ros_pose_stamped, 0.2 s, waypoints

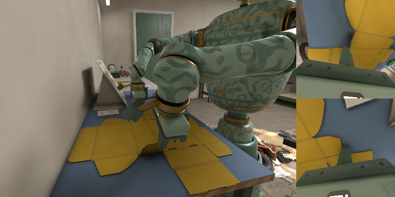R 544 -151 12, 0 -1 -100, -20 -98 2, 0. L 618 203 62, -7 -35 -94, -20 -91 35, 0. Base. Camera 793 490 278, -41 -87 -27, -90 43 -1
right_pose: {position: {x: 0.5444, y: -0.1513, z: 0.0121}, orientation: {x: 0.995, y: -0.101, z: -0.001, w: 0.008}}
right_gripper: {position: 0.0000}
left_pose: {position: {x: 0.6182, y: 0.2033, z: 0.0623}, orientation: {x: 0.978, y: -0.105, z: -0.017, w: 0.178}}
left_gripper: {position: 0.0000}
base: {forward: 0.0000, left: 0.0000, turn_left: 0.000}

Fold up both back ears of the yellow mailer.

right_pose: {position: {x: 0.5451, y: -0.1480, z: 0.0104}, orientation: {x: 0.995, y: -0.101, z: 0.000, w: 0.003}}
right_gripper: {position: 0.0002}
left_pose: {position: {x: 0.6143, y: 0.1788, z: 0.0617}, orientation: {x: 0.978, y: -0.105, z: -0.017, w: 0.179}}
left_gripper: {position: 0.0230}
